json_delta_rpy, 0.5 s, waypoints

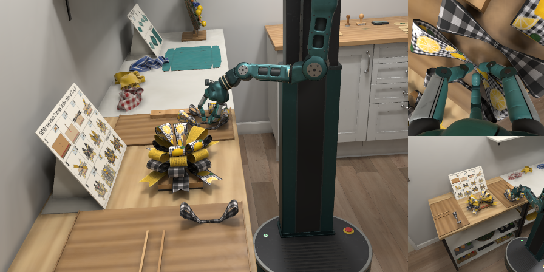R -10 -420 888, -1 -37 -93, 2 93 -37, 14, tips 0 -14 153, 14 8 153, -13 8 153. Base. Camera 1732 -389 1633, -91 -3 -42, 0 100 -7

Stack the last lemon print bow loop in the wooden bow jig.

{"arm": {"position": {"x": -0.4, "y": 0.1, "z": -0.3}, "rotation": {"roll": -0.1, "pitch": 0.2, "yaw": 0.8}, "grip": 0.00, "thumb": {"thumb_x": 0.0, "thumb_y": 8.2, "thumb_z": 0.0}, "index": {"index_x": -6.0, "index_y": -3.6, "index_z": 0.2}, "middle": {"middle_x": 7.1, "middle_y": -4.2, "middle_z": 0.3}}, "base": {"forward": -0.1, "left": 0.0, "turn_left": 0.0}}
